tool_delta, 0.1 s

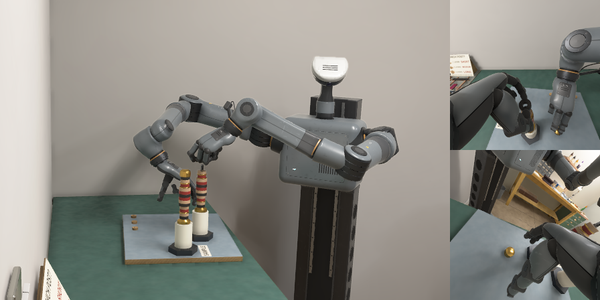R -137 533 1938, 0 100 0, 99 0 -12, 96, tips 17 -12 122, 29 106 123, 6 106 125, -13 40 66. L -56 384 1840, -24 88 41, 78 -8 63, 11, tips 17 -26 108, 26 -64 109, 6 -44 66, -13 -42 59. Camera 648, 1 18 98, 100 -4 0

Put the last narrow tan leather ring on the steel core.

R501501502500500500497t500505501i499491501m500493499r500500499 L499500501499498499496t500498498i500506498m500500500r500500500
